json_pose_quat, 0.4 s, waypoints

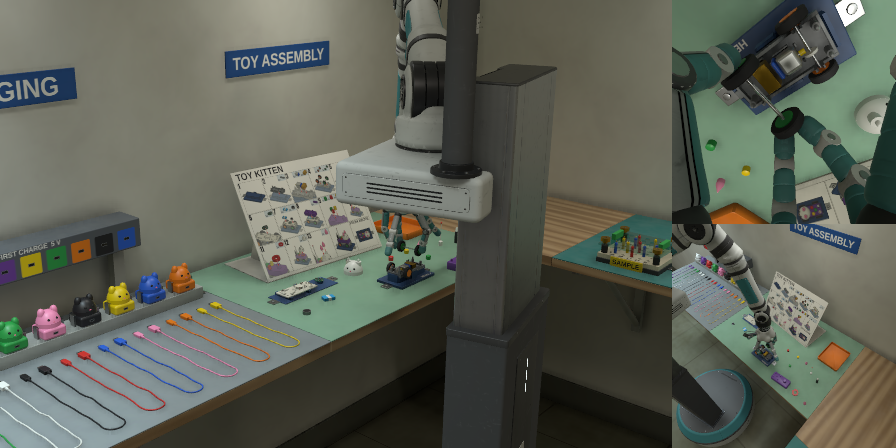R 289 -397 91, 0 1 -100, 98 -22 0, 50, tips 0 -61 147, 110 -36 132, 11 16 148, -11 16 148, -108 -35 133. Base. Camera -549 1533 811, 45 -84 -30, -88 -47 0
{"arm": {"position": [0.289, -0.397, 0.091], "rotation": [0.003, -0.782, -0.624, -0.003], "gripper": 0.050, "thumb": [0.000, -0.061, 0.147], "index": [0.110, -0.036, 0.132], "middle": [0.011, 0.016, 0.148], "ring": [-0.011, 0.016, 0.148], "little": [-0.108, -0.035, 0.133]}, "base": [0.000, 0.000, 0.000]}

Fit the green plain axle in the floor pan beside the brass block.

{"arm": {"position": [0.287, -0.419, 0.075], "rotation": [0.000, -0.785, -0.619, -0.002], "gripper": 0.036, "thumb": [0.000, -0.058, 0.147], "middle": [0.010, 0.014, 0.147], "ring": [-0.010, 0.014, 0.147], "little": [-0.110, -0.035, 0.132]}}
